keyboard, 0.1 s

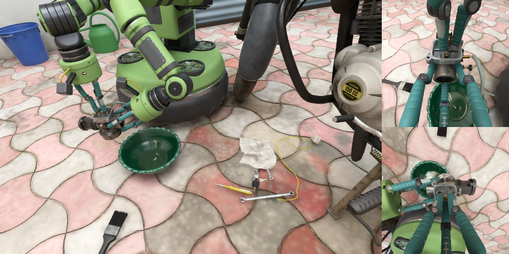R -284 327 490, 3 100 -1, -87 2 -49, 13. L -249 388 489, -87 49 1, -23 -44 87, 46. Camera 631, -5 65 76, 100 7 0

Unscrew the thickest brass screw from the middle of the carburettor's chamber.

R> e3 L> x10
